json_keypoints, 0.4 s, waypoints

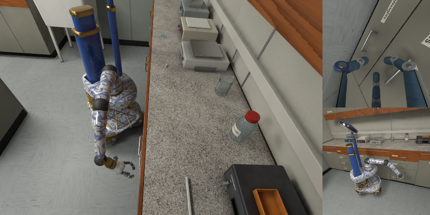R 605 -270 207, 53 47 -71, 48 52 71, 42, tips 0 -29 147, 25 15 147, -25 14 146. Camera 987 -502 1402, -42 51 -75, 71 70 8
{"arm": {"points": [541.8, -326.6, 291.5, 590.1, -285.8, 184.9, 619.9, -254.0, 228.4], "thumb": [0.0, -28.9, 146.6], "index": [24.8, 14.5, 146.7], "middle": [-24.8, 14.3, 146.2]}}

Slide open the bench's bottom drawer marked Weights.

{"arm": {"points": [541.6, -326.5, 215.5, 589.7, -285.7, 108.8, 619.8, -253.7, 152.6], "thumb": [0.0, -29.1, 146.7], "index": [25.6, 14.9, 146.9], "middle": [-25.6, 14.9, 146.9]}}
